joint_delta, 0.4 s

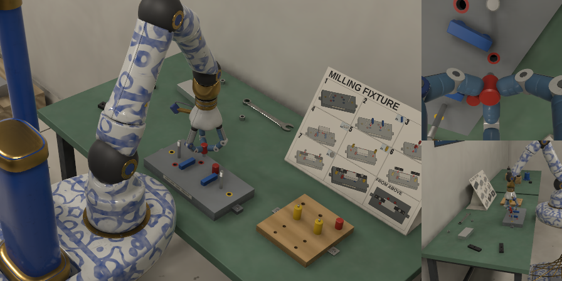R joints -7 23 8 124 -6 34 21, 423 89 83, 1 -1 -100, 100 -3 1, 15, tips 0 -18 132, 13 7 132, -12 7 132. Torso joints 575. Base. Camera -577 -969 1196, 56 58 -60, 74 -67 4

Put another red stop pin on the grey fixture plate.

R488516504500496488504486t500505497i491495494m509495494 B500500500
